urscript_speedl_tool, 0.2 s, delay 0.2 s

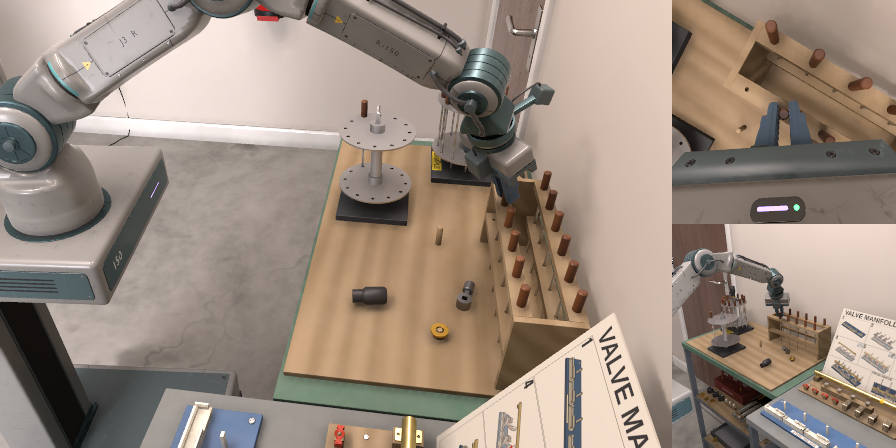R 272 511 741, 38 90 20, 46 0 -89, 11. Camera 691, 0 61 79, 100 0 0

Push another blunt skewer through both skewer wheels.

speedl(in_tool([0.077, -0.005, -0.165, 0.00, 0.00, 0.00]), a=5)
rq_move(255)
